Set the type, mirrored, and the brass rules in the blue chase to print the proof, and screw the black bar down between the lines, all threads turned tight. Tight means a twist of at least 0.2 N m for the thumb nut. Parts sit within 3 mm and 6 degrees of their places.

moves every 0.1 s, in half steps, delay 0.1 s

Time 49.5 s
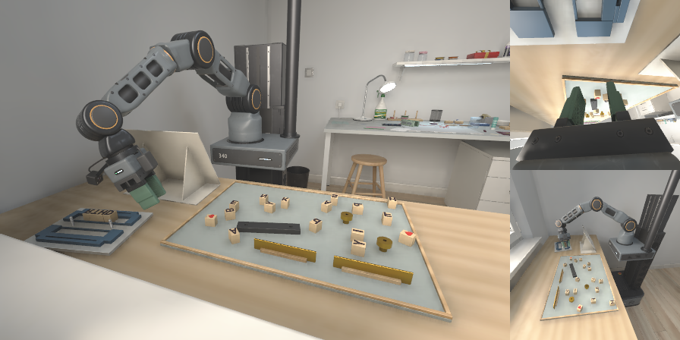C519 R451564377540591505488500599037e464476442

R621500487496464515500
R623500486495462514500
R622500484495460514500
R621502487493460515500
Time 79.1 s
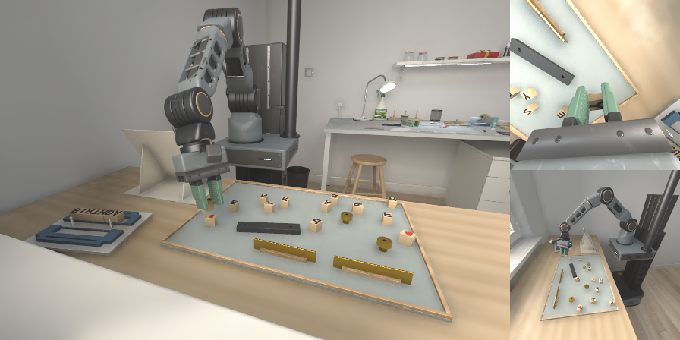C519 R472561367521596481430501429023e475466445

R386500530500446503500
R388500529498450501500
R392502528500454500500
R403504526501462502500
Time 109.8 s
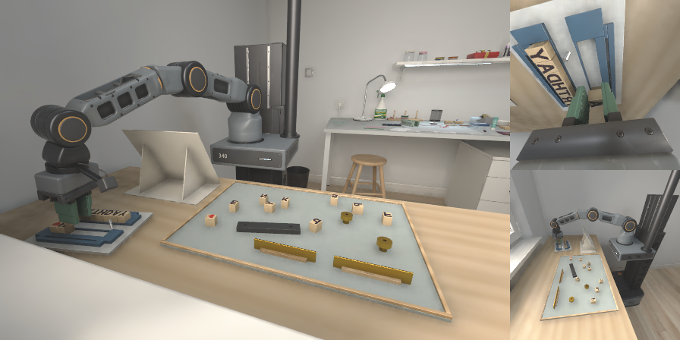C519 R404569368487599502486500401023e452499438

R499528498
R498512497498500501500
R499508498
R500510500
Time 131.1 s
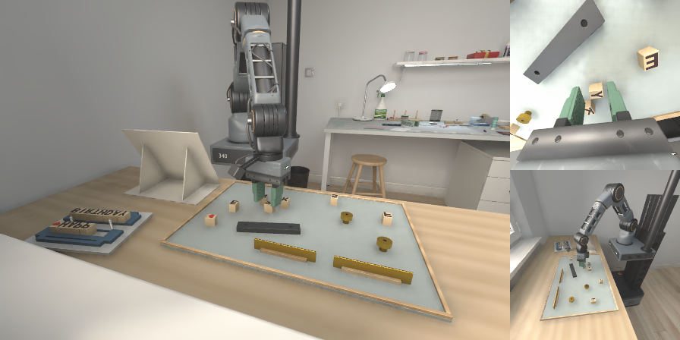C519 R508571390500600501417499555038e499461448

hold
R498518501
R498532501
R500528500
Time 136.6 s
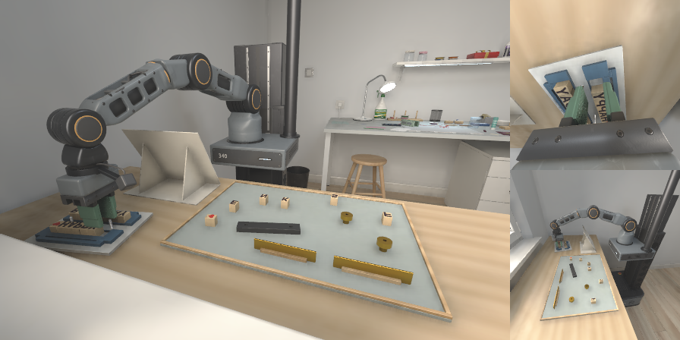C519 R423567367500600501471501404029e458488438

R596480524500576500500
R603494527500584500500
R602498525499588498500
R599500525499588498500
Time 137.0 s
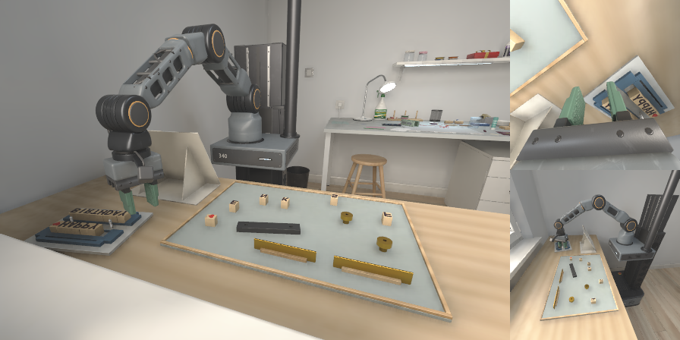C519 R442564372500600501426500432038e466475441

R599502525500590500500
R596502524500584500500
R591502523500572497500
R578508520500558497500
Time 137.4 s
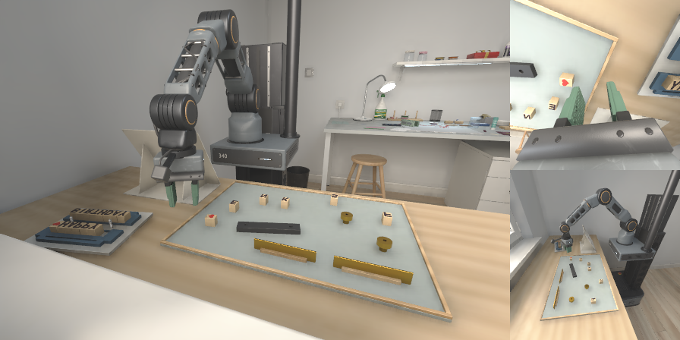C519 R466565378500600500400500497038e479465445

R562518514500542500500
R541526510500528500500
R519528506500514500500
R504522502502506499500
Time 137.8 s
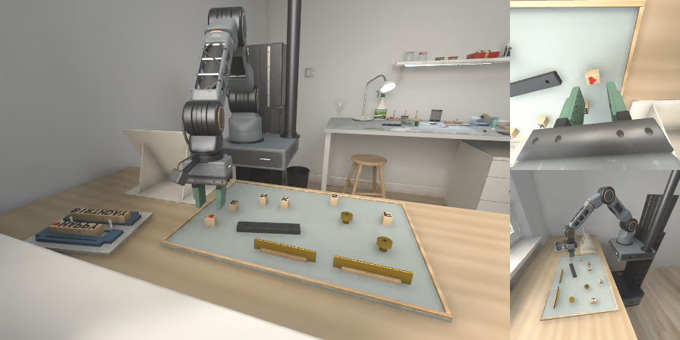C519 R476570381500600500402500520038e483465444

hold
hold
hold
hold
R500518500
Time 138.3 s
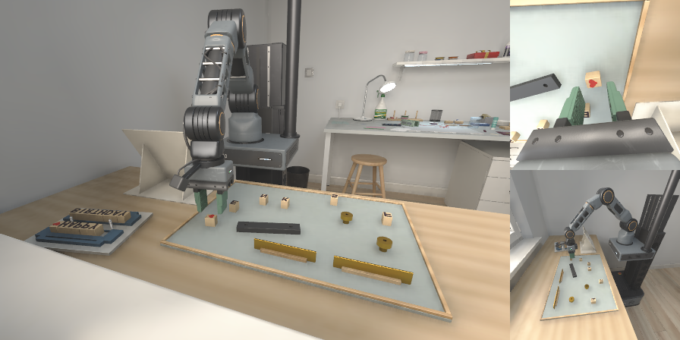C519 R476571381500600501402500521038e483466444

R500532500497500500500
R500528500
R500516500500500500462
R500506500
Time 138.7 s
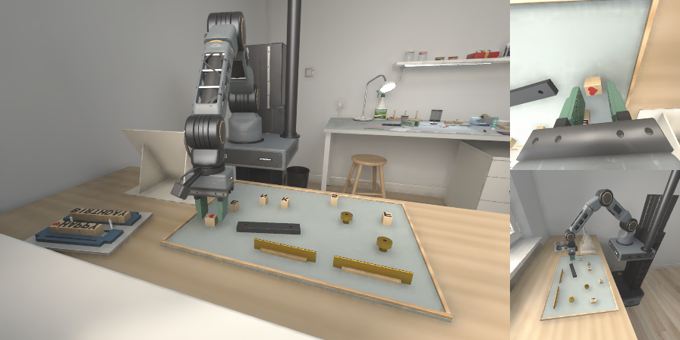C519 R476576381500600500402500521038e483468442

hold
hold
hold
hold
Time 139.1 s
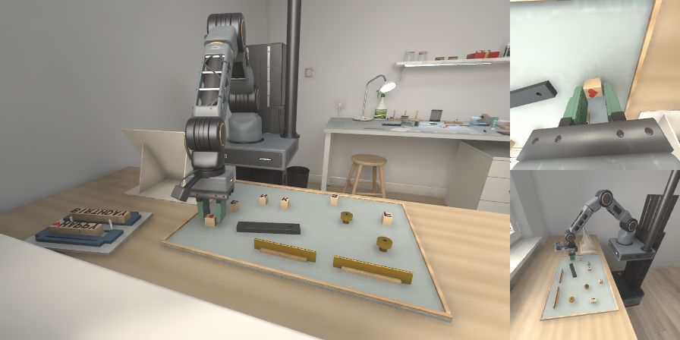C519 R476577381500600500402500521024e483468442

R500496500
R500478500
R497458500500502500500
R478440494500518500500
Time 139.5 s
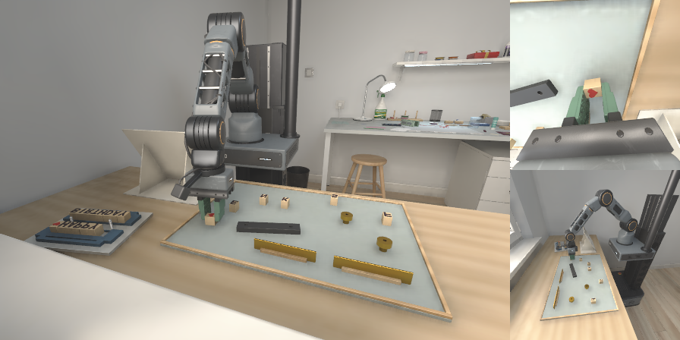C519 R476573380500600500402500521023e483466444

R453438487500538500500
R423458479500560500500
R404482473500578500500
R399496472500584500500
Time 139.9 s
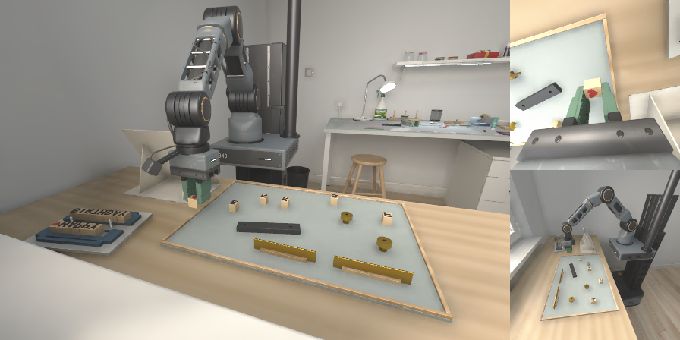C519 R466563378500600500412500547023e479464446

R401500472500586500500
R404500473500584500500
R404502473500582500500
R408504475500574500500
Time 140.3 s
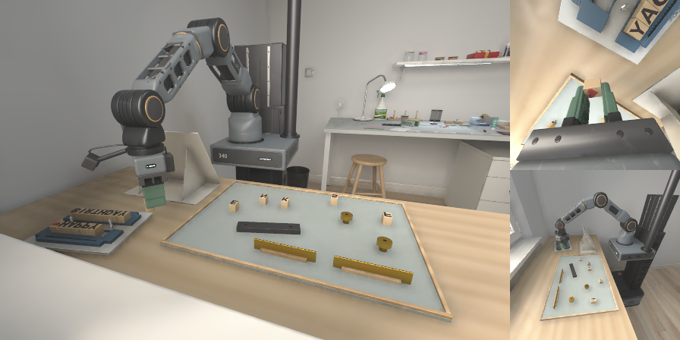C519 R441562371501600501466500594023e466476441

R418506478498562501500
R434516481498546501500
R453526487500532500500
R474530491501518502500
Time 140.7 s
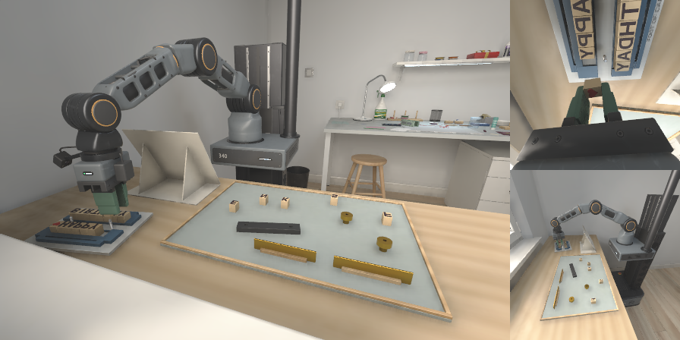C519 R425565366501600500508500600023e458488438

R492526496
R502514499498502501500
hold
R500500500
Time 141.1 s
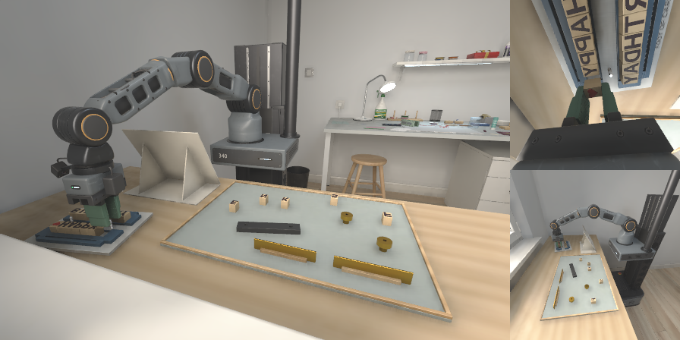C519 R423570366500600500515500599023e458491437

hold
R500502500
R498516501
R496530501500498500500
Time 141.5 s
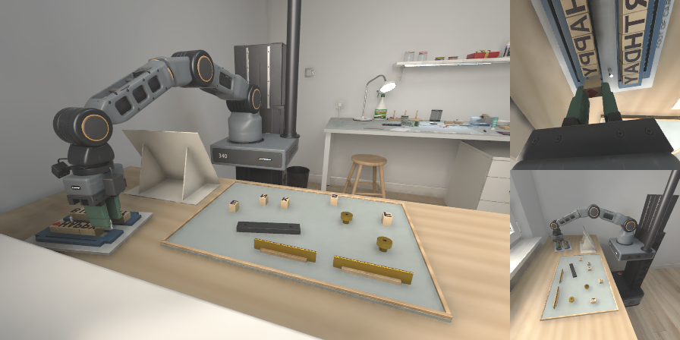C519 R423570366500600500514500599023e458491437

R496526498
R499514498
R500510500
R500508500
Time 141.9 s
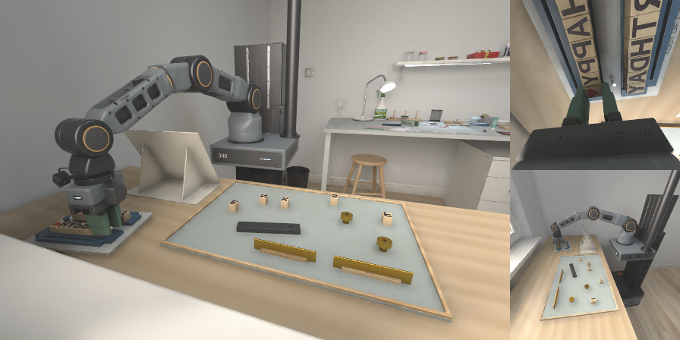C519 R422575366500600500514500599023e457495436

R500506500
hold
hold
R500500500502500499510
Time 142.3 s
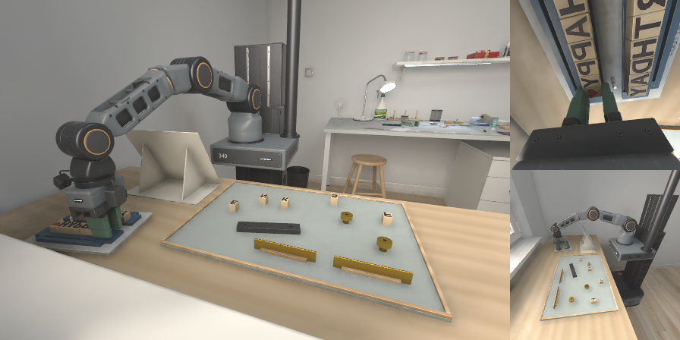C519 R422576366500600500514500599023e457495436

R500500500502500499505
hold
hold
hold
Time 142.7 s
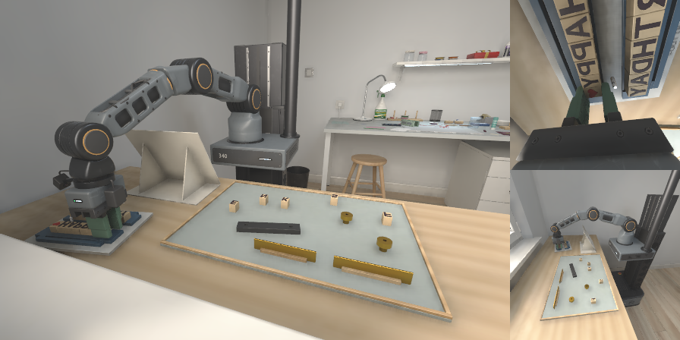C519 R422576366501600501514499599032e457496436

hold
hold
hold
R500488500
R501466502
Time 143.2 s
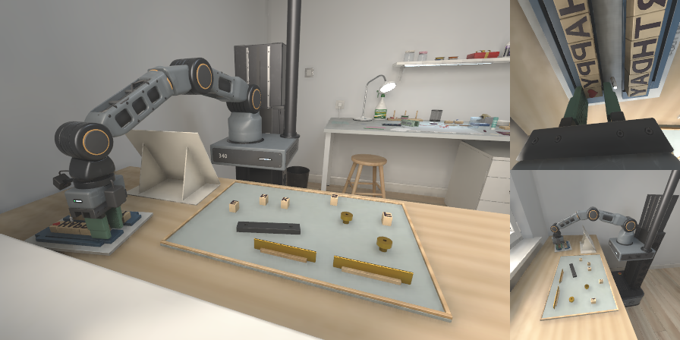C519 R422576366501600501514499599028e457496436

R520450498499500498489
R553446491499502498500
R587462487500506500500
R609480483501508502500
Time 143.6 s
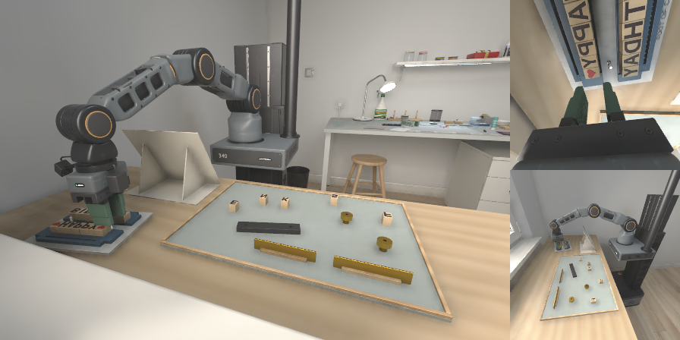C519 R430566364501600500515500599026e463485437

R619496481500508500500
R622500481500508500500
R622500481500510500500
R622500481500510500500
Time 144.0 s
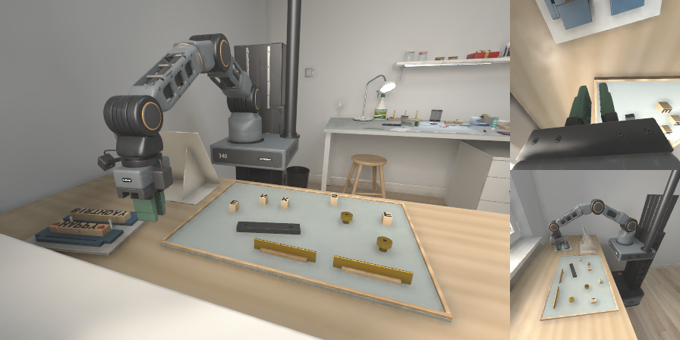C519 R456564360500600500521500598017e476481435

R620500482500510500500
R622498481499510498500
R620500482499508498500
R620500482502508499500
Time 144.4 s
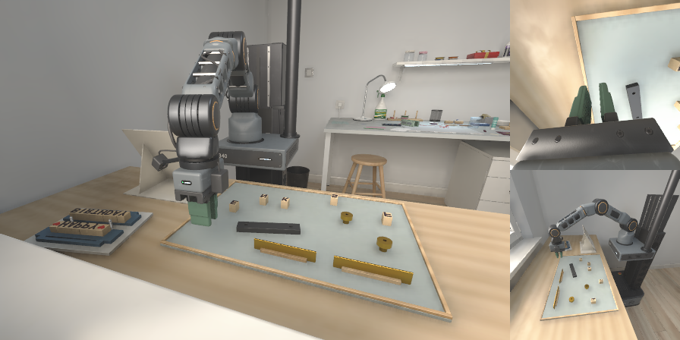C519 R483564356500600500529500596017e489481433

R610502482502508499500
R599504483500506500500
R581508489500504500500
R565518490499504498500
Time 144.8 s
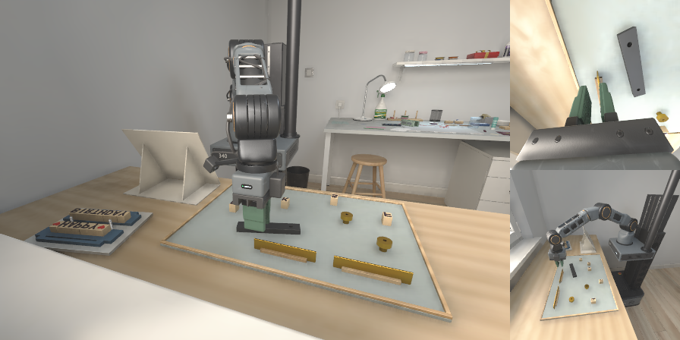C519 R507565352500600501534499594017e499488431

R544526493
R519528496
R506520498
R500510500
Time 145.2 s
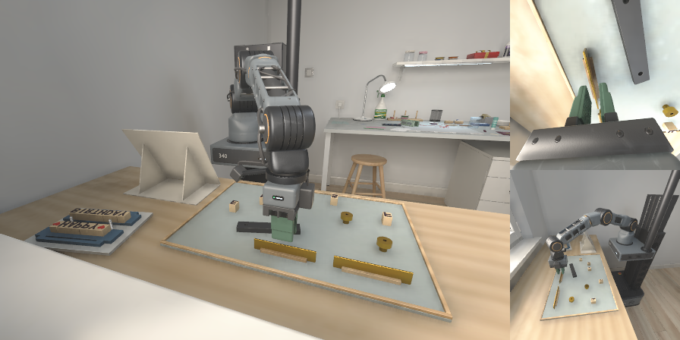C519 R514570351500600501535499594017e502494430

hold
hold
R493506497
R488514494
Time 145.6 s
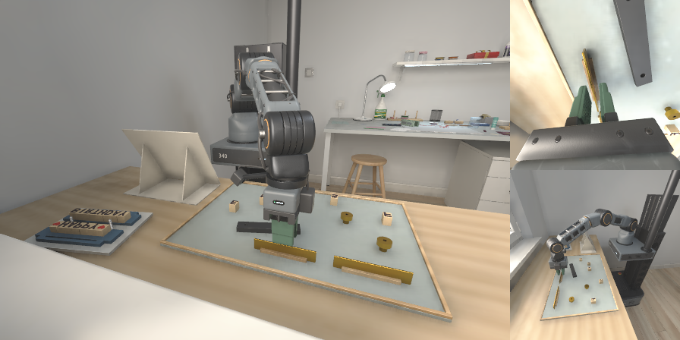C519 R514571351500600500535499594017e502494430

R491518494
R498520497
R500518500
R500512500501500502483
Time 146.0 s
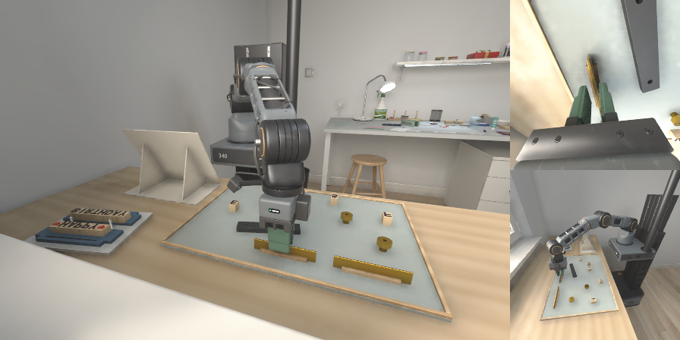C519 R513575350501600501535499594017e501498429

R500506500
hold
hold
hold
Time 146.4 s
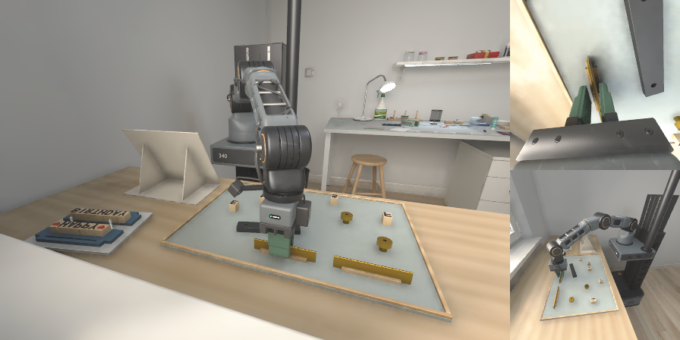C519 R513577350500600501535499594015e502499429

hold
hold
hold
R500496500
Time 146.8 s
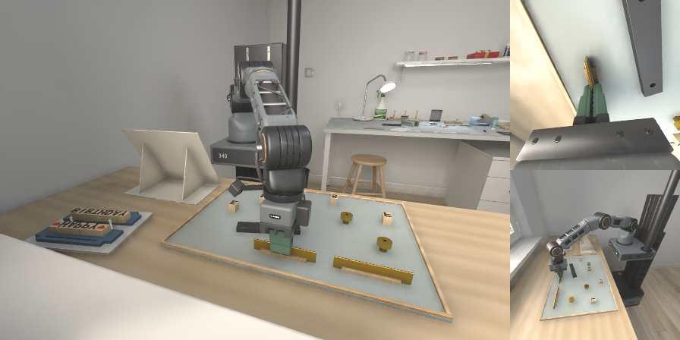C519 R513577350500600501535499594002e502499429

R500478500
R496458501
R474446509
R448446520500498500500
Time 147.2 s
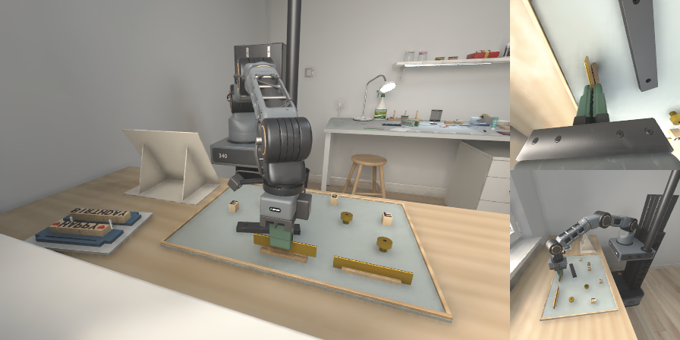C519 R512571350500600501535499594002e500492430

R419464531500496500500
R399486538501494502500
R389498541501494502500
R390500539501494502500
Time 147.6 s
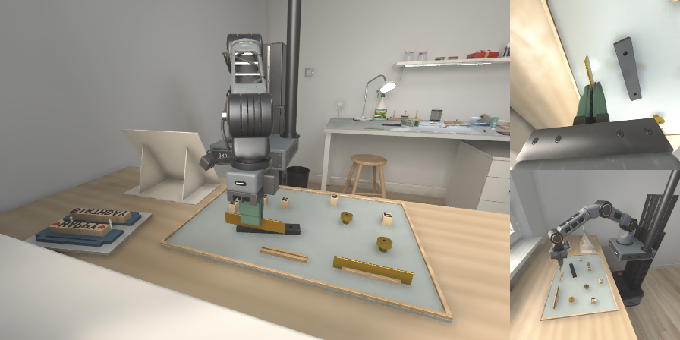C519 R496564356500600501533500595002e493481434

R389500541501494502500
R390498539501492502500
R389498541500492503500
R389500541500492503500
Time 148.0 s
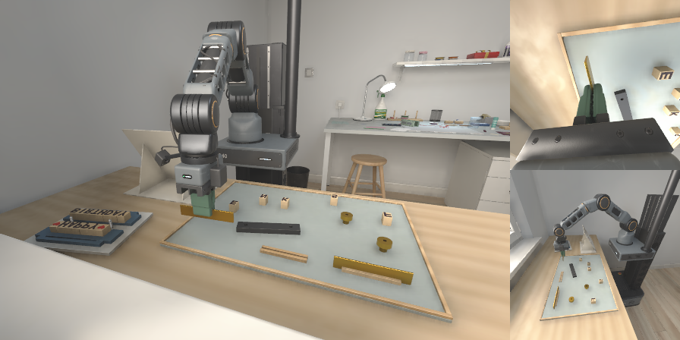C519 R469564367499600501527500596002e479472440

R389500541502492503500
R389498541502492503500
R390500539501494502500
R390500539500494503500
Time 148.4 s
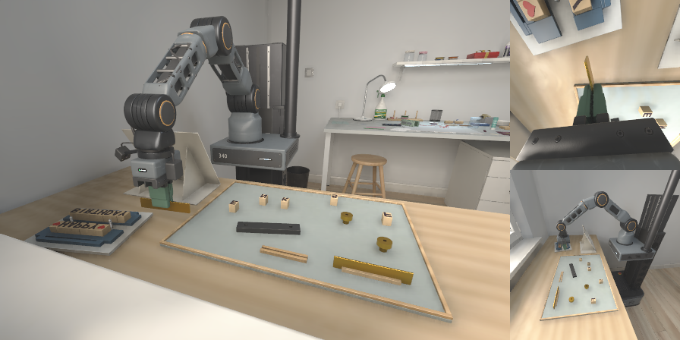C519 R444564376497600501521499598002e468470444

R390500539500494503500
R396498538501494502500
R409502534501494502500
R419508528
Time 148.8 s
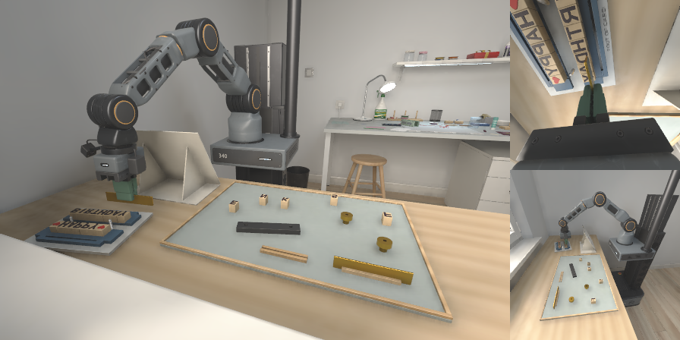C519 R421564384496600501516499599002e457472448

R439516522500498503500
R457524516
R477528509
R492524503
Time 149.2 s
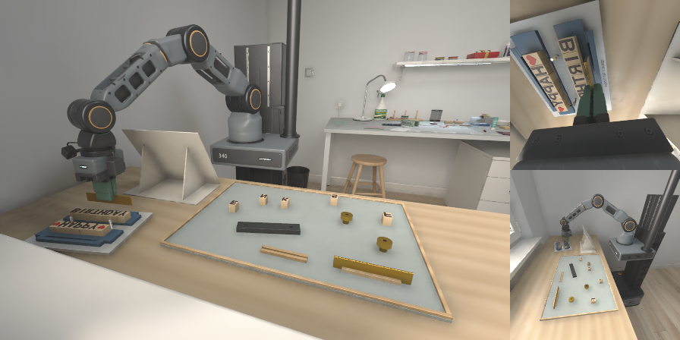C519 R409569389495600501515500599002e452476448

R500518500
R500508497
R500502500500498500500
R500500500
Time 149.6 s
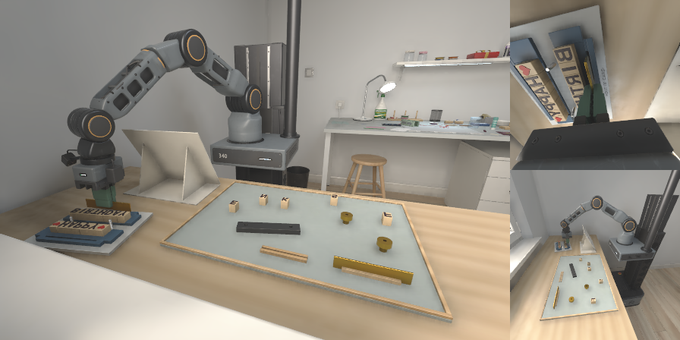C519 R408572389495600501514500599002e451477448

hold
hold
R498500501500502500500
R496500501502502499500
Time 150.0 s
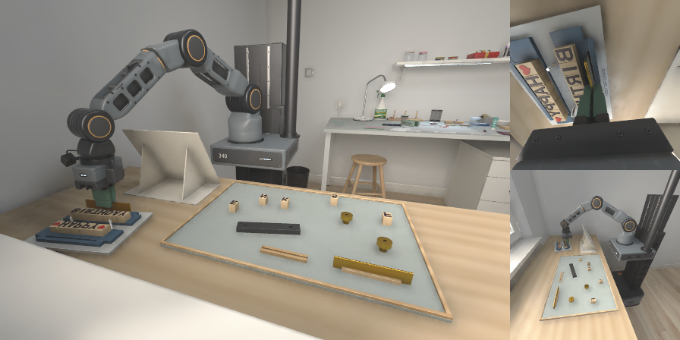C519 R408572389495600501514500599002e451477448

R496504501
R498510501
R503510500
R504508499
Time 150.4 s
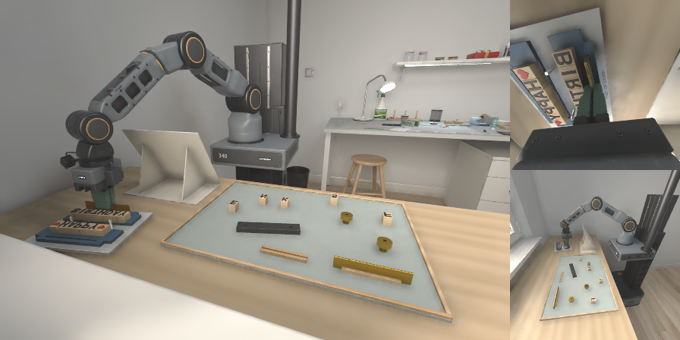C519 R408574389496600502515499599002e451479447

R502508499499500498500
R500508500498500494500
R500508500500500493500
R500506500500500493500
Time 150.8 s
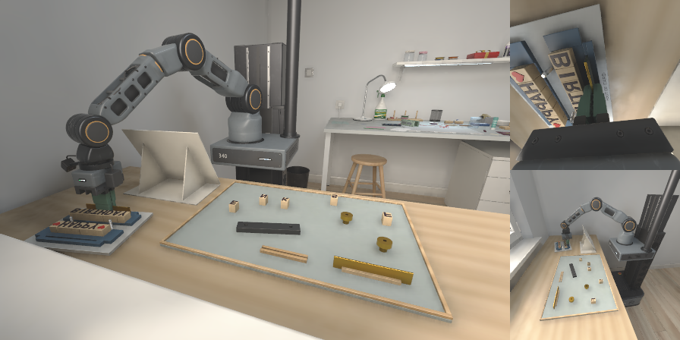C519 R408575389499600501515499599002e450480447

R500504500
hold
hold
R502502499500500500510
R502502499499500498506
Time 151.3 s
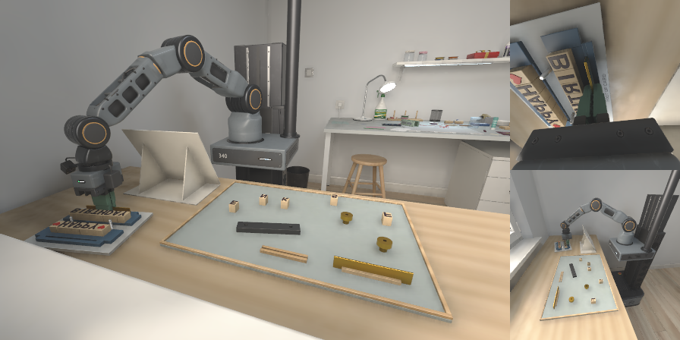C519 R408576389500600501515499599002e449481447

R502490499
R500468500502502499500
R514450495502502499507
R539442486500502497500
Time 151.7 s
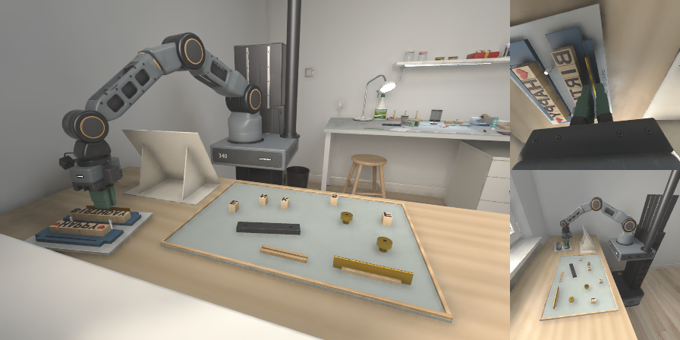C519 R409570389501600501515498599006e451477448

R569450475498502497500
R594472467496504495500
R608492462497504492500
R612498461497504492500
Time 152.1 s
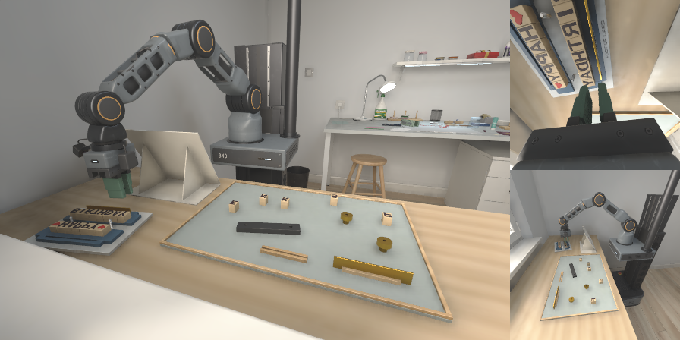C519 R428563382505600499518500598019e460471447

R612500461497504492500
R612500461496504491500
R614500460497506490500
R612498461497506490500
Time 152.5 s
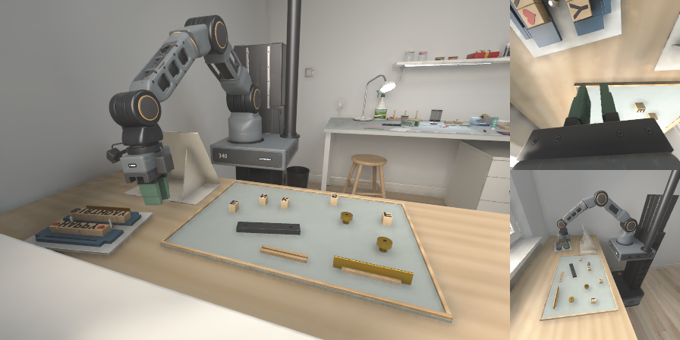C519 R453563373511599497521501598019e470469444

R616500459496506491500
R614500460495506489500
R611500459495506489500
R613500458496506491500
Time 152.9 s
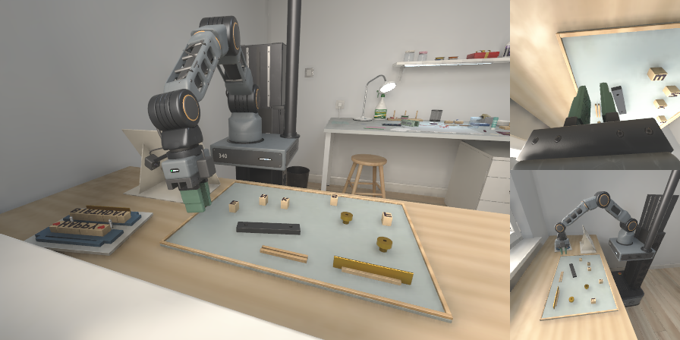C519 R475563365517598494526502597019e478470441

R612500461496506491500
R614498460495506489500
R614498460495504489500
R614500460496504491500
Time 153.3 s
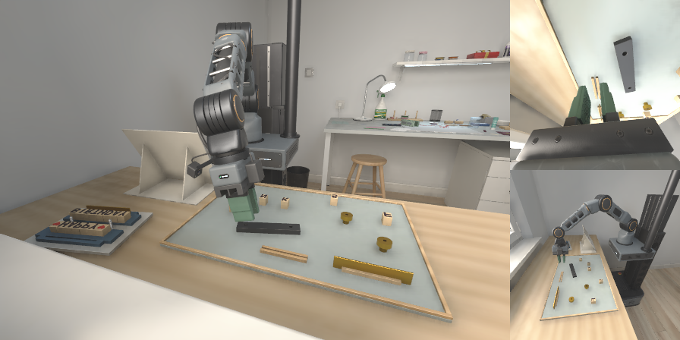C519 R504562355524596489530503595019e491476436

R610500461495504494500
R608500462495504494500
R599500463495504494500
R590502467496504495500
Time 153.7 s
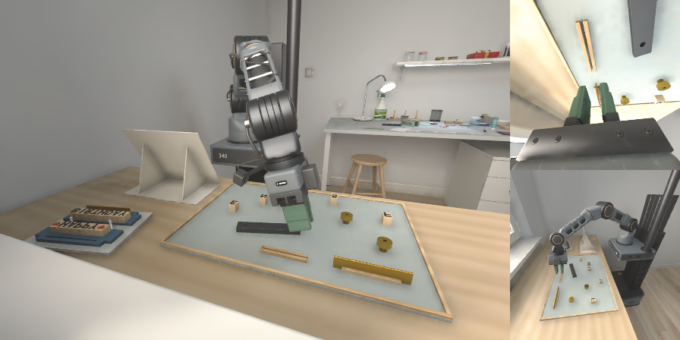C519 R527563346528595486533504594019e501486432

R575510473496502495500
R555520480498502497500
R534526485498502497500
R517526493
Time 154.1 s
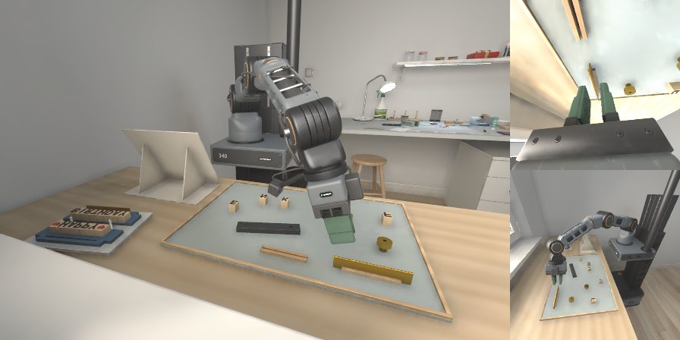C519 R540566342530594484535505594019e507498430

R503520498
hold
hold
hold
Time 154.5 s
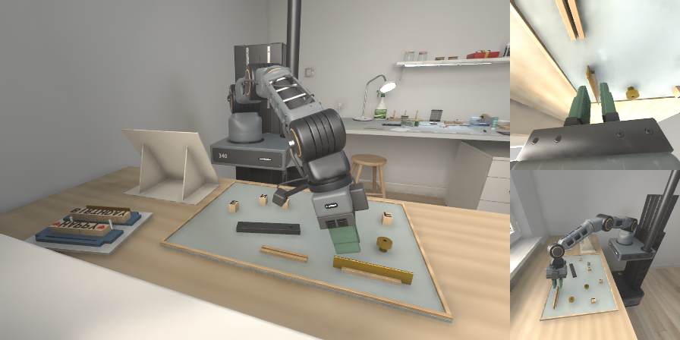C519 R541569341530594484535505593019e508500429

hold
R498508494
R496518488
R497524492
R499522498
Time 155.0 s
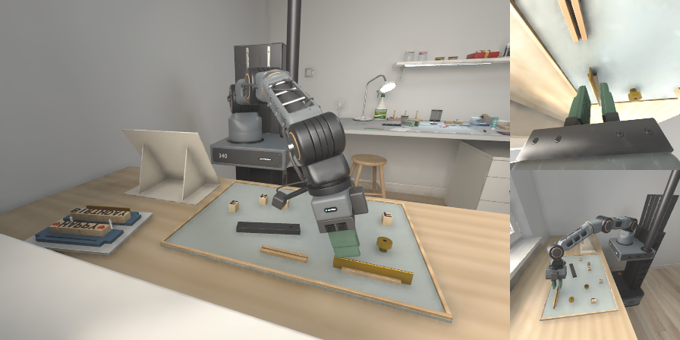C519 R540572340530594484535505593019e507505429

R500516500
R500512500500502500481
R500506500
hold
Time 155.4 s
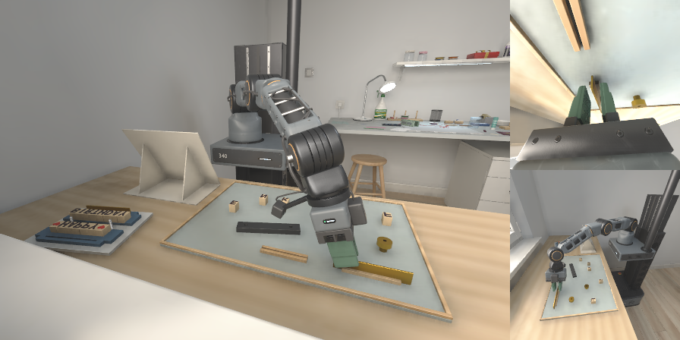C519 R540575340530594483536505593019e508507428

hold
hold
hold
R500496500
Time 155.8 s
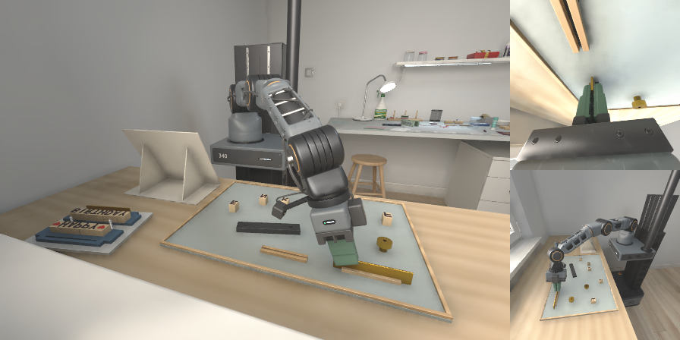C519 R540575340530594483536505593002e508507428

R500478500
R496456501500496500500
R474442504500482500500
R447444511503466500500
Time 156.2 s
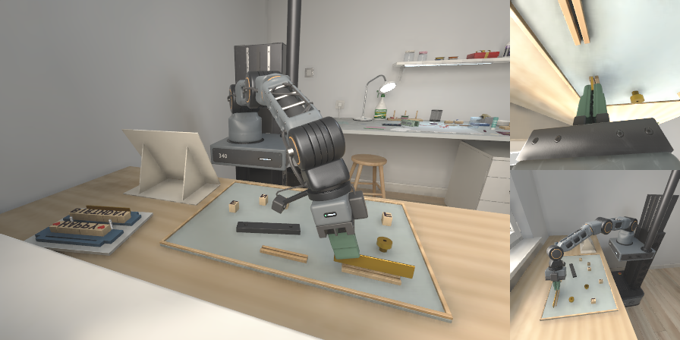C519 R539569340531594484533505594002e506502429

R415462519503446500500
R393486525501432502500
R385498529501422502500
R385500531501414502500
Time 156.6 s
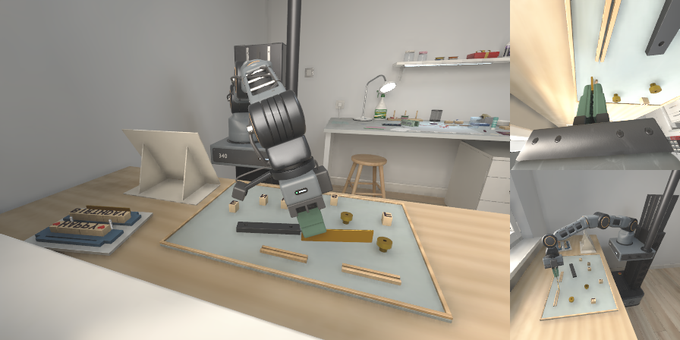C519 R520562345534594499490504599002e495500428

R389502538503412500500
R396502543502412503500
R400500542502412503500
R401500537501412502500
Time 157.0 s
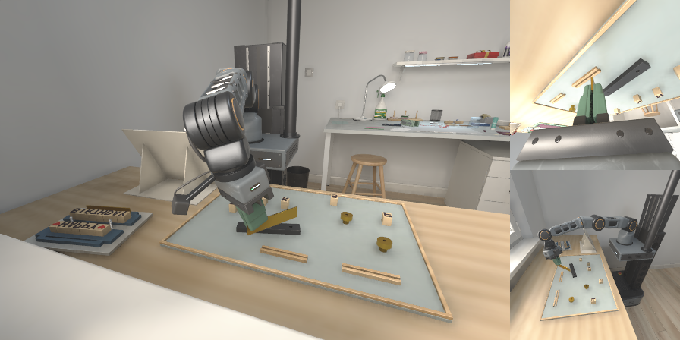C519 R496562353526594520431504572002e486506427

R402502531500414503500
R403500526500414503500
R402500518500412503500
R401502510500412503500
